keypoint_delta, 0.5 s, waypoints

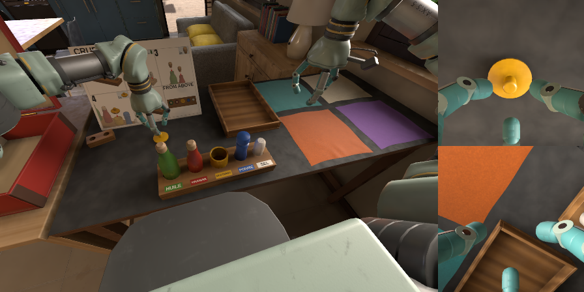R 274 274 431, 0 100 0, -96 0 -28, 54, tips 0 -35 147, 30 18 147, -31 17 147. L -228 406 428, 0 100 0, 69 0 72, 41, tips 0 29 146, 25 -14 147, -25 -14 147. Base. Head -16 50. Camera 474, 0 77 64, 100 0 0

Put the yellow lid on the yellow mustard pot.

R500500499505499503496500501t500500500i501500500m500500500 L500505499496499498504500506t500497499i495503498m506503498 B501500500
